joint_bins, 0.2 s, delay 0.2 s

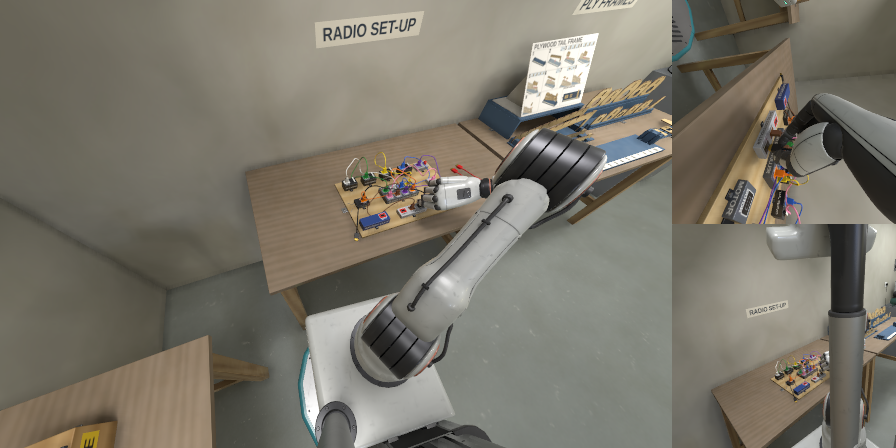R joints 61 40 92 -95 -108 21, 493 -340 64, 70 18 -69, -14 98 11, 0, tips 21 52 176, 23 84 178, 10 64 89, -15 61 79, -31 59 72. Torso joints 508. Base. Camera 12 136 715, 57 -14 -81, -25 -97 0

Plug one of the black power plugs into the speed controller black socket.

128 129 128 128 129 127 0 128 128 128 128 128 128 128 128 128 128 128 128 128 128 128 128 128 128 128
